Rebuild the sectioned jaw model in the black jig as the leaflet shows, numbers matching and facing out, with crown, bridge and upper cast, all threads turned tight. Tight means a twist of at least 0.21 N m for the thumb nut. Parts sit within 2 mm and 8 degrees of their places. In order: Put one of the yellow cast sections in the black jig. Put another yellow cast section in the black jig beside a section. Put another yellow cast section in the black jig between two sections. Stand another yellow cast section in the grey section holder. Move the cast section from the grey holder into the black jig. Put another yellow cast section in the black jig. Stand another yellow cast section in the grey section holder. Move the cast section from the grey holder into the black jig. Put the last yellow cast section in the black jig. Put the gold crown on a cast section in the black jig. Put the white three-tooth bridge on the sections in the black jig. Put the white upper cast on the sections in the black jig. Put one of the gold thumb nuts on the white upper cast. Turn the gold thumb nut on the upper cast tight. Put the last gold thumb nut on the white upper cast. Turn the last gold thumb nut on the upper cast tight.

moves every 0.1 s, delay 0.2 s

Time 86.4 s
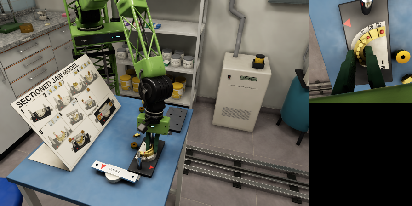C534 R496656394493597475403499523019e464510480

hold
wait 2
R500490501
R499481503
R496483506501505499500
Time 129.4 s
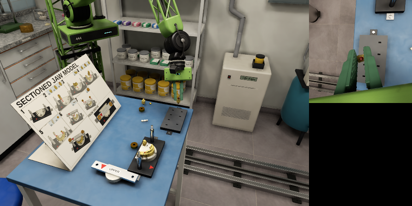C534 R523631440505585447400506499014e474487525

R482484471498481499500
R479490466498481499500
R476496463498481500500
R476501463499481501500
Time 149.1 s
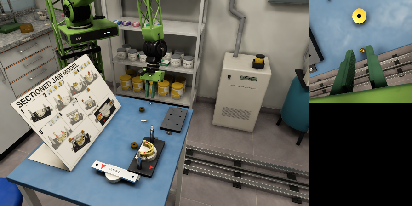C534 R492654482489594466411506545022e474485528

R498502501508511491500
R499502501507509493500
R499501501505507494500
R499501501504506495500
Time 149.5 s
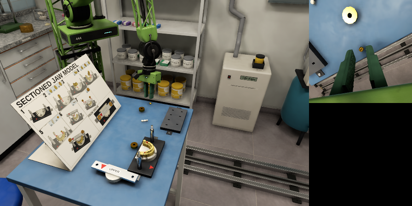C534 R491655482498598479422512562022e468484523

R499501500503505496500
R499501500503504497500
R500501502503503497500
R500501501503504497500
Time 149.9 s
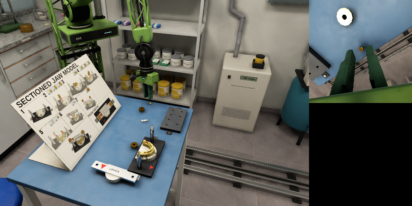C534 R491656482504599485429513569022e465483520

R499501501503504497500
R499501501502503497500
R499500500502503497500
R500500500503504497500
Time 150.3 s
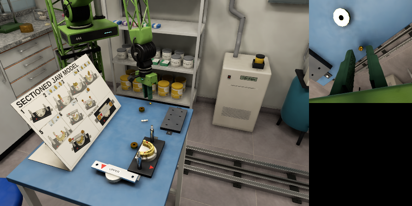C534 R491656483507599489434513574022e463484519

R500500500503504497500
R500501500503504497500
R500501500502504497500
R500500500503504496500
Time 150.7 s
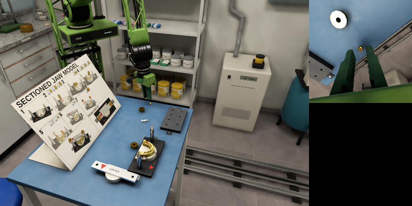C534 R490656483511599492438513578022e461484517

R500500501504505496500
R500500500505507495500
R500501500506509493500
R500500500507510491500
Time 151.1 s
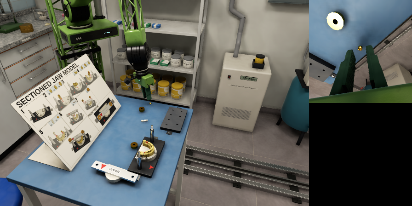C534 R490656483516599495444513582022e459484515

R501500500508512490500
R502500500509513490500
R502500500509513490500
R502500499508513490500
